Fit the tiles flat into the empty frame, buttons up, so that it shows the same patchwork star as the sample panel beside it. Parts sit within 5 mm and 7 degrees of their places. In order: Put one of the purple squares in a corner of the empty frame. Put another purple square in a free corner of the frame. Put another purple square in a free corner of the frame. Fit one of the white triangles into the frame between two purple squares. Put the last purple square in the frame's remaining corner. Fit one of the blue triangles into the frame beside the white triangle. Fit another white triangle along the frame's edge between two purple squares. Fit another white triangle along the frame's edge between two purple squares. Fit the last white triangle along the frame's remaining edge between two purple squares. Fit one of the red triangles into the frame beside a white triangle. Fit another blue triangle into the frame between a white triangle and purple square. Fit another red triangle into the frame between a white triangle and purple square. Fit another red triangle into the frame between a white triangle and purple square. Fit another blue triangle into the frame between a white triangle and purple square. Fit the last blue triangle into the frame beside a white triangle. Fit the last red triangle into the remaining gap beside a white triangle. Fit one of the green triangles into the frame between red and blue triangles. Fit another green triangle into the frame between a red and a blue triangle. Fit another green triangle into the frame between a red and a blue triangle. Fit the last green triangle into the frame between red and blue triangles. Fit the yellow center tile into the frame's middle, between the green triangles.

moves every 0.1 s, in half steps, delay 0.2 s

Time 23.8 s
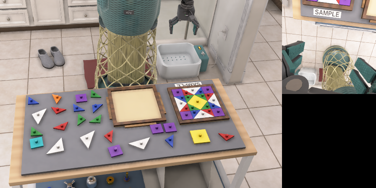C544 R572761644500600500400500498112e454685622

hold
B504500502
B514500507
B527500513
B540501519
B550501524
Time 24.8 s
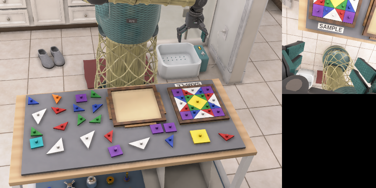C544 R584760623500600500401500489112e469685590

B548501521
B538501517
R497498504 B525500512
hold
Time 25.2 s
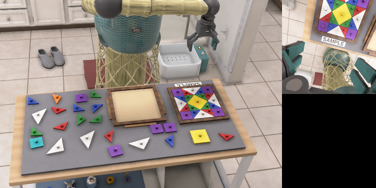C544 R594761608500600500402500482112e482685568

hold
hold
hold
hold
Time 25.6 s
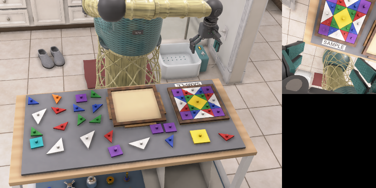C544 R595760607500600500402500481112e483685565

hold
hold
hold
hold
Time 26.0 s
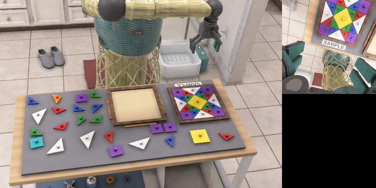C544 R595760607500600500402500481112e483685565

R488500476500504500468
R475500450500508500500
R463508425500510500500
R457518412500510500500
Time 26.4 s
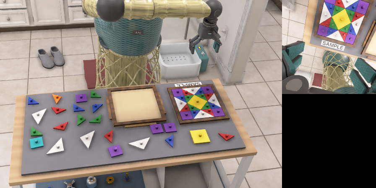C544 R593761602500600500401500484112e479686564

R455530410500510500500
R457540412500510500460
R457548414500510500460
R459548415498510500500
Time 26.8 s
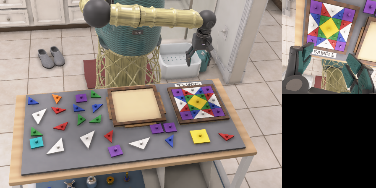C544 R584767583500600501400500491068e466691559

R459548415498510502500
R459548415498510502500
R458550417500510500500
R459552415500510500500
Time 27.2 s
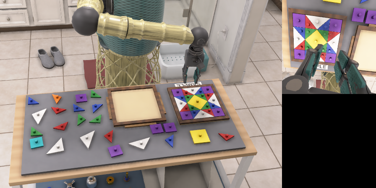C544 R575777564500600500400500499040e456698555

R459552415498510500500
R460552419498510500500
R460552419498510500500
R460554419500510500500
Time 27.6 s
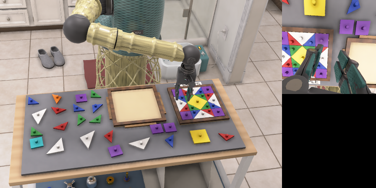C544 R566788546500600500400500506040e447706553

R462556421500510500500
R467554428498510500500
R474546445498508500500
R480534460498508500500
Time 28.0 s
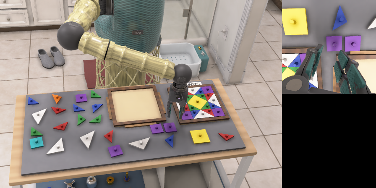C544 R558800529500600501401500514040e442714551

R489518480
R497506495
hold
hold
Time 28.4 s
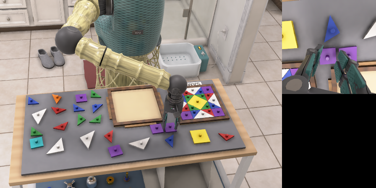C544 R555805524501600500401501517040e440717550

hold
hold
R502522500500500502490
R500544500500500502487
R500546498
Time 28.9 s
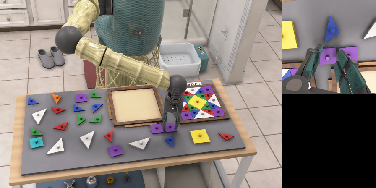C544 R555806524500600500401501517039e441717550

R500532498
R500518502
R500508502
R500504500
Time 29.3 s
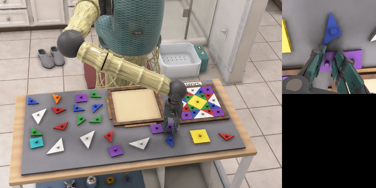C544 R555814524500600500401500517027e442721550

R500504500500500500473
hold
hold
hold
